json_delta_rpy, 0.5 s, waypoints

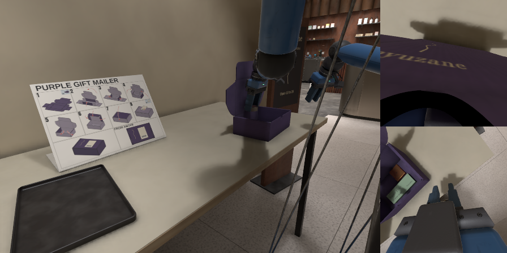R 451 -231 138, 47 0 -88, 0 -100 0, 24. L 501 37 113, 17 11 -98, 56 -83 0, 56. Base. Camera -346 533 335, 92 -23 -31, -25 -97 -3

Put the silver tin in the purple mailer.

{"right": {"position": {"x": 0.2, "y": 0.1, "z": -0.2}}, "left": {"position": {"x": 1.1, "y": -0.9, "z": -82.8}, "rotation": {"roll": 0.0, "pitch": -0.1, "yaw": 0.0}, "grip": 0.49}, "base": {"forward": 0.0, "left": 0.1, "turn_left": 0.0}}
